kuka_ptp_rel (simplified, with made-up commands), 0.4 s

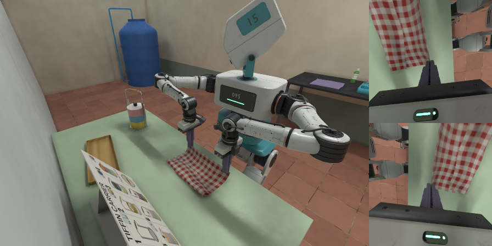R joints 98 40 -100 125 94 -83 -2, 342 -131 56, -2 0 -100, 100 -6 -2, 3. L joints 95 38 -96 122 93 -85 -10, 354 120 58, -2 0 -100, -100 7 2, 2. Torso joints 275. Base. Camera 890 439 666, -57 -64 -51, -74 67 -2

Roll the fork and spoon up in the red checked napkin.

R: PTP_REL {A1 4.15, A2 -2.17, A3 4.02, A4 -13.15, A5 8.68, A6 -6.25, A7 -10.72}
R: GRIP(0.0)
L: PTP_REL {A1 5.09, A2 -3.72, A3 2.92, A4 -14.09, A5 8.57, A6 -5.48, A7 -10.07}
L: GRIP(0.0)
SET_torso({t1 -2.6})
